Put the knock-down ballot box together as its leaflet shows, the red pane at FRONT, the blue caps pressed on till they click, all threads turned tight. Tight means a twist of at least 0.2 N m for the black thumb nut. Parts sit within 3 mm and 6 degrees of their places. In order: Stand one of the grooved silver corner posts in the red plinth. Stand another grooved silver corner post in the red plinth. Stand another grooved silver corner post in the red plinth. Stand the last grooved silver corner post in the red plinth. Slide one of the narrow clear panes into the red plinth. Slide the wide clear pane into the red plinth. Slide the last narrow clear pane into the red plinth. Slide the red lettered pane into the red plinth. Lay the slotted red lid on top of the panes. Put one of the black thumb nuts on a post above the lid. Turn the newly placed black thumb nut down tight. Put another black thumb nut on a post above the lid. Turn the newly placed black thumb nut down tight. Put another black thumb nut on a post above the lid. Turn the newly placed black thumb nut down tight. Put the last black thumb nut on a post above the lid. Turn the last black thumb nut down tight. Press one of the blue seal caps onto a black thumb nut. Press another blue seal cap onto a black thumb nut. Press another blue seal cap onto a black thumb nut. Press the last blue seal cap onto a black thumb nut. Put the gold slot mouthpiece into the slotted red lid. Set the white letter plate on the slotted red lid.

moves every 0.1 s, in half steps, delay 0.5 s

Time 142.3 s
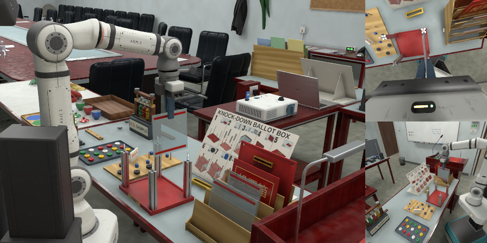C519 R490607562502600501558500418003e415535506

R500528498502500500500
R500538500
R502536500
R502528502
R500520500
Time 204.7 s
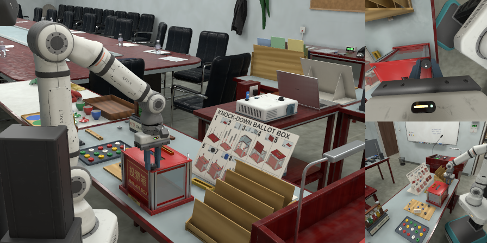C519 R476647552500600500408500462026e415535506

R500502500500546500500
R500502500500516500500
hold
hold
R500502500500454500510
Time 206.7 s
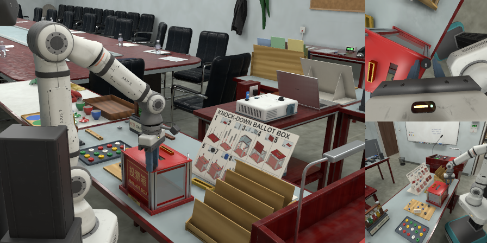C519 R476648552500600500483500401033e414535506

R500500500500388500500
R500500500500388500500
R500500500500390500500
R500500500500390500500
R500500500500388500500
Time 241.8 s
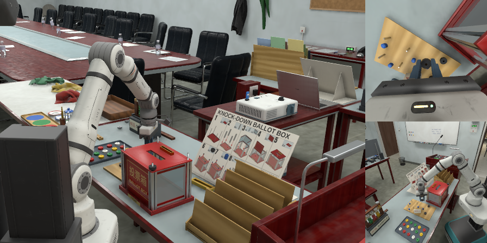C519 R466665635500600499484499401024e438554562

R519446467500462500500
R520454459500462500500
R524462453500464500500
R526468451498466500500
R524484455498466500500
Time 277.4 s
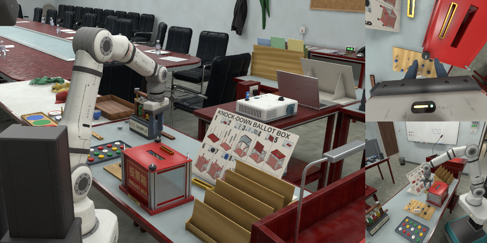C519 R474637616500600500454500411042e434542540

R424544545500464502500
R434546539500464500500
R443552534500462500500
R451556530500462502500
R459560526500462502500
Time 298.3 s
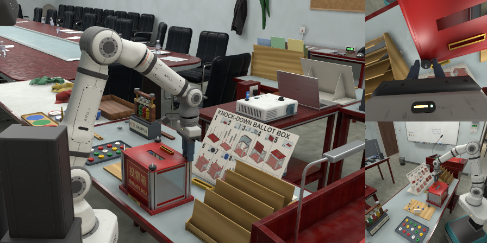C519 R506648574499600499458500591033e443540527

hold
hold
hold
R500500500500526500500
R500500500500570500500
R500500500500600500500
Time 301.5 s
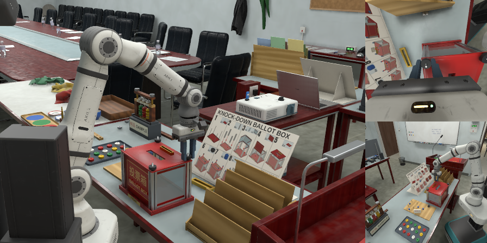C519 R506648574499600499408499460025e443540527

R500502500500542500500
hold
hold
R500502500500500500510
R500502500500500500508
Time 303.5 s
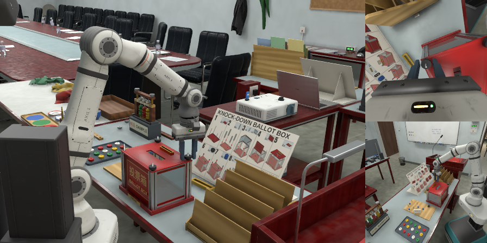C519 R506648574499600500415499447033e443540527

R500500500500390500500
R500500500500388500500
R500500500500388500500
R500500500500388500500
R500500500500388500500
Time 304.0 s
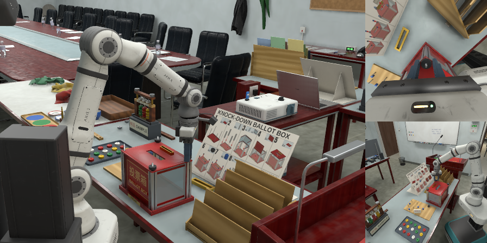C519 R506648574499600500504500400033e442540527

R500500500500388500500
R500498500500390500500
R500498500500390498500
R500500500500388498500
R500500500500388500500
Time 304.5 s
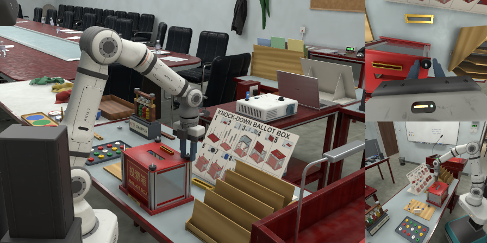C519 R506648574499600500588501453033e443540527

R500500500500388500500
R500500500500388500500
R498500500500388500500
R500500500500390500500
R500500500500390500500
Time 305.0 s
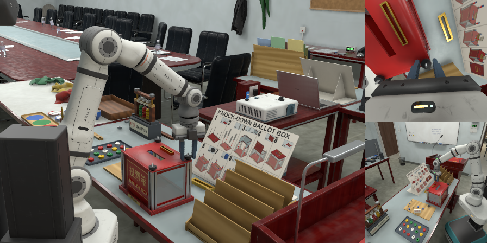C519 R506648574499600500585501553033e443540527

R500498500500396500500
R500500500500434500500
hold
hold
R500500500500500500500
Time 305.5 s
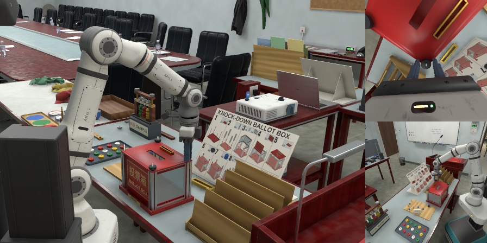C519 R506648574499600500497500600033e443540527

hold
R500500500500500500467
hold
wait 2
R500498500500508500500
R500498500500546500500
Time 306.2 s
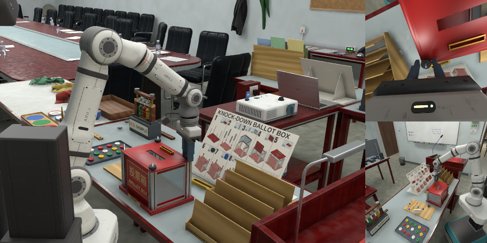C519 R506648574499600499459500591033e443540527

R500500500502588500500
R500500500500608500500
R500500500500612500500
R500500500500612500500
R500500500500612500500
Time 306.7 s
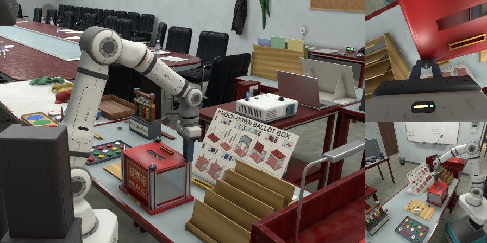C519 R506648574499600499465500594025e443540527

R500500500500612500500
R500500500500612500500
R500500500500612500500
R500500500500612500500
R500500500500612500500
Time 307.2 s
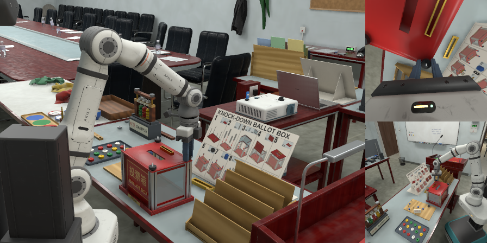C519 R506648574499600500560501580025e442540527

R500500500500612500500
R500500500500612500500
R500500500500612500500
R500500500500612500500
R500500500500610500500
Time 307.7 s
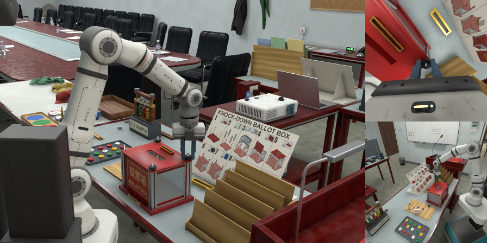C519 R506648574500600500599500488024e442540527

R500500500500610500500
R500500500502612500500
R500500500502612500500
R500500500500612500500
R500500500500612500500
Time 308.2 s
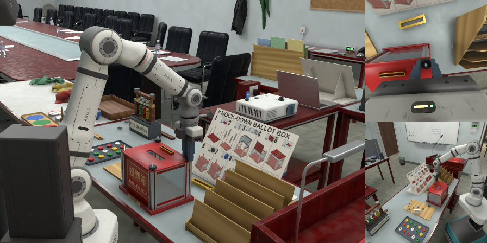C519 R506648574500600499539500408024e443540527

R500500500500612500500
R500500500500612500500
R500500500500612500500
R500500500500612500500
R500500500500612500500
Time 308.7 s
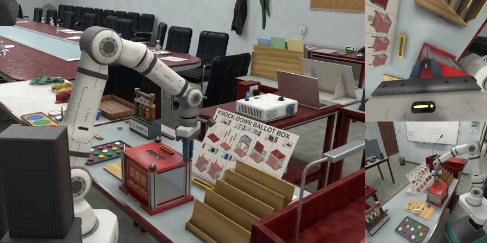C519 R506648574499600499440499420024e443540527

R500500500500610500500
R500500500500602500500
R500500500500564500500
hold
hold
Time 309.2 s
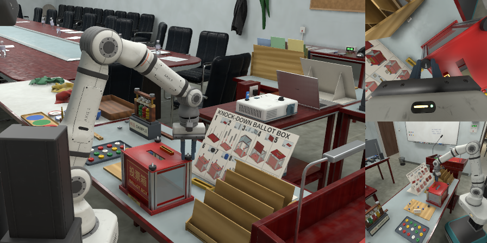C519 R506648574499600499401499512024e443540527

hold
R500500500500500500510
R500500500500500500509
hold
hold
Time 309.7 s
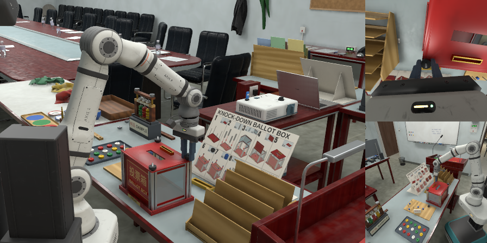C519 R506648574499600499424500565024e443540527

R500500500500476500500
R500500500500432500500
R500500500500400500500
R500500500500390500500
R500500500500388500500
R500500500500388500500
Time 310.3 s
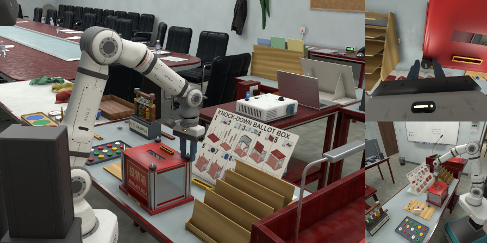C519 R506648574499600499423500564033e443540527

R500500500500388500500
R500500500500388500500
R500498500500390500500
R500498500500390500500
R500500500500388502500
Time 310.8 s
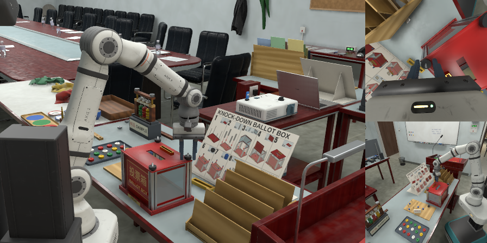C519 R506649574500600499403499475033e443540527

R500500500500388502500
R500500500500388500500
R500500500500388500500
R500500500500390500500
R500500500500390500500
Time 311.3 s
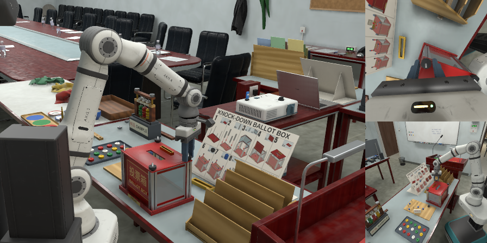C519 R506648574500600500472500404033e443540527

R500500500500388500500
R500500500500388500500
R500500500500388500500
R500500500500390500500
R500500500500390500500
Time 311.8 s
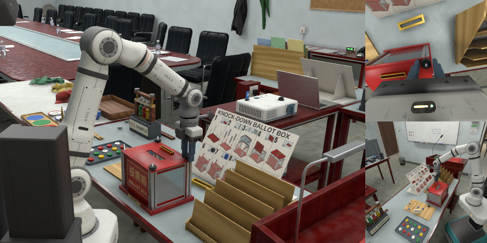C519 R506648574499600500569500428033e443540527

R500500500500388500500
R500500500500388500500
R500500500502388500500
R500500500502388500500
R500500500500390500500
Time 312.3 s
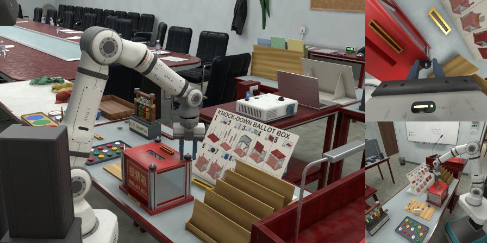C519 R506648574499600499597501523033e443541527

R500500500500390498500
R500500500500388500500
R500498500500414500500
R500500500500458500500
hold
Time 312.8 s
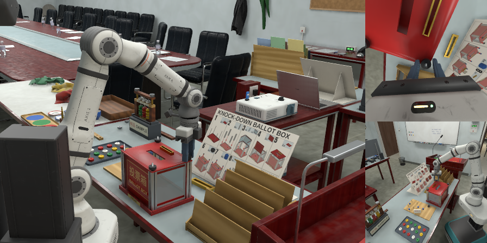C519 R506648574499600500528500596033e443541527

hold
hold
R500500500500500500467
hold
hold
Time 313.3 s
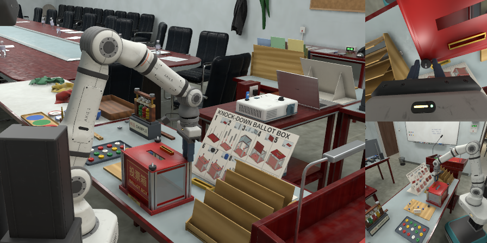C519 R506649574499600499459500591033e443540527

hold
hold
hold
R500500500500526500500
R500500500500570500500
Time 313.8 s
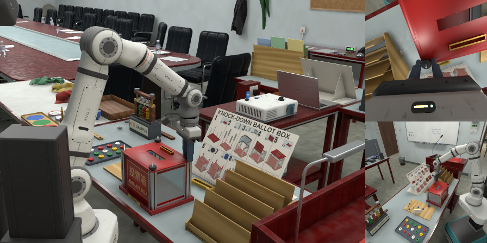C519 R506649574499600499459500591026e443540527

R500500500500600500500
R500500500500610500500
R500500500500612500500
R500500500500612500500
R500500500500612500500
R500500500500612500500
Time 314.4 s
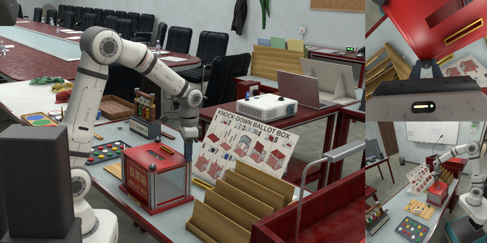C519 R506649574499600500502501600026e443540527

R500500500500612500500
R500500500500612500500
R500500500500612500500
R500500500500612500500
R500500500500612500500
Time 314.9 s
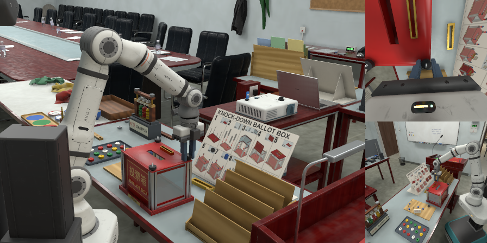C519 R506649574499600500588501548026e443540527

R500500500500612500500
R500500500500612500500
R500500500500612500500
R498500500500612500500
R498500500500612500500
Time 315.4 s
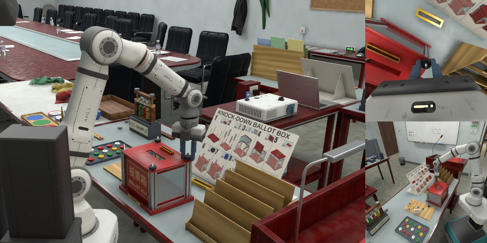C519 R506649574499600500585500448026e443540527

R498500500500612500500
R498500500500612500500
R498500500500602500500
R498500500500586502500
R500500500500574502500
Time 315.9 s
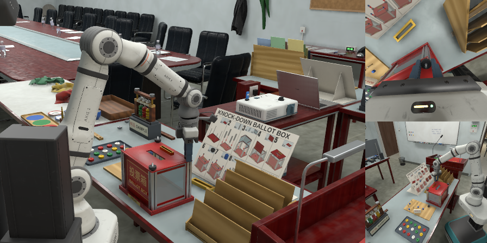C519 R506649574500600500498500400026e443540527

R500500500500570500500
R500500500500570500500
R500500500500570500500
R500500500500572500500
R500500500500572500500
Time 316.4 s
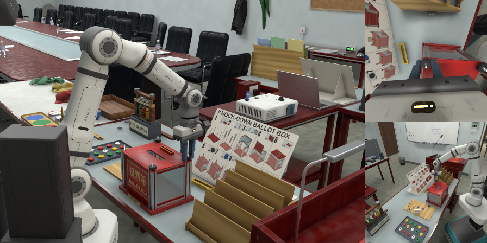C519 R506649574499600500422499438025e443541527

R500500500500474500500
R500500500500444500500
hold
hold
hold
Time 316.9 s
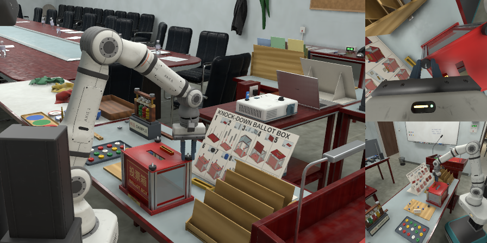C519 R506649574499600500400499497024e443541527

R500500500500498500518
hold
hold
hold
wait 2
R500484500
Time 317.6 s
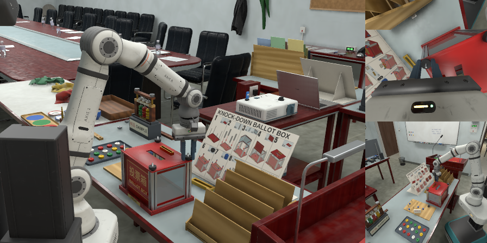C519 R506649574499600500404499474024e443541527

R500460500
R498444500500498500500
R496446502500496500500
R492454508500494500500
R487462513500494500500
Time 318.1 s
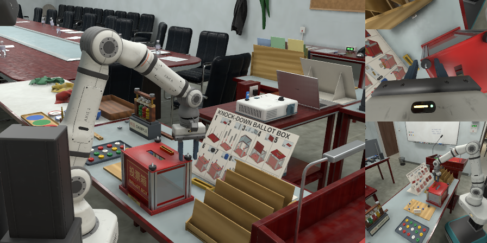C519 R506648574499600500404499473042e442540527

R477464521500492500500
R463462532500490500500
R448464546500490500500
R434470559500490500500
R427478567500490502500
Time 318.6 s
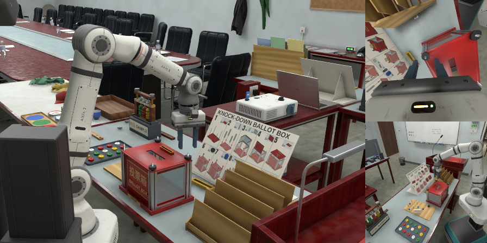C519 R505635575499600500405499470042e437538523

R425486569500492502500
R423494571500492502500
R421500571500490500500
R423510571500488500500
R427526569502488502500
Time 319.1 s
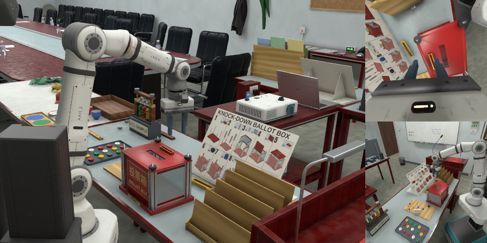C519 R492626587500600500408500461042e431537523

R433544563502488502500
R438560555500486502500
R448574546500486500500
R460588538502486500500
R469596527502488502500
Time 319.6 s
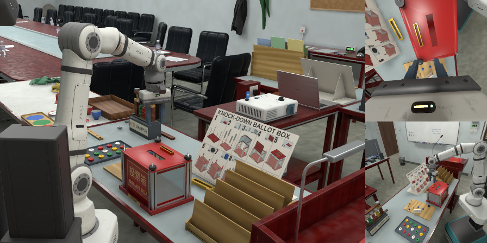C519 R471626606500600499412500453042e428538529

R479600519500490502500
R485604515500490500500
R490604508502490500500
R496596504502492500500
R498584500500492500500
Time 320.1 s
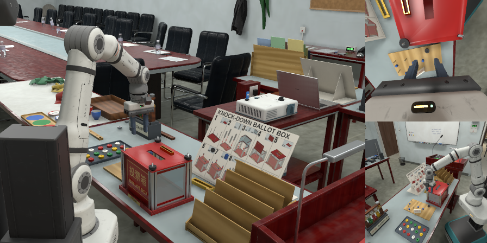C519 R456645618500600499419499442042e429542543

R500558498
R500526498
hold
hold
R502514504
